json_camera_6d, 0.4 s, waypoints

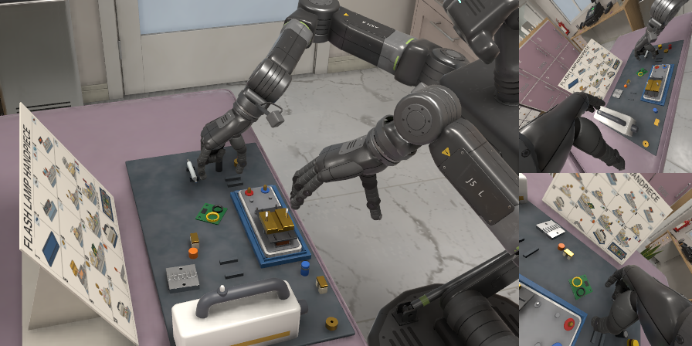R -81 -4 1448, -3 80 59, -96 15 -25, 42, tips 15 8 124, 15 86 125, 7 44 74, -10 40 66, -22 40 59. L 121 46 1047, -3 80 60, 93 24 -27, 96, tips 15 12 123, 21 -106 124, 4 -106 125, -13 -107 122, -28 -104 102. Camera 950, 3 -80 -60
{"right": {"position": [-0.081, -0.004, 1.448], "rotation": [0.294, 0.575, -0.763, -0.955, 0.154, -0.253], "gripper": 0.042, "thumb": [0.015, 0.008, 0.124], "index": [0.015, 0.086, 0.125], "middle": [0.007, 0.044, 0.074], "ring": [-0.010, 0.040, 0.066], "little": [-0.022, 0.040, 0.059]}, "left": {"position": [0.121, 0.046, 1.047], "rotation": [0.355, -0.551, 0.755, 0.934, 0.236, -0.267], "gripper": 0.096, "thumb": [0.015, 0.012, 0.123], "index": [0.021, -0.106, 0.124], "middle": [0.004, -0.106, 0.125], "ring": [-0.013, -0.107, 0.122], "little": [-0.028, -0.104, 0.102]}}

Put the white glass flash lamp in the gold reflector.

{"right": {"position": [-0.147, -0.034, 1.518], "rotation": [0.302, 0.567, -0.767, -0.953, 0.160, -0.257], "gripper": 0.042, "thumb": [0.015, 0.008, 0.124], "index": [0.015, 0.086, 0.125], "middle": [0.007, 0.044, 0.074], "ring": [-0.010, 0.040, 0.066], "little": [-0.022, 0.040, 0.059]}, "left": {"position": [0.121, 0.046, 1.048], "rotation": [0.355, -0.551, 0.755, 0.934, 0.236, -0.267], "gripper": 0.096, "thumb": [0.015, 0.012, 0.123], "index": [0.021, -0.106, 0.124], "middle": [0.004, -0.106, 0.125], "ring": [-0.013, -0.107, 0.122], "little": [-0.028, -0.104, 0.102]}}
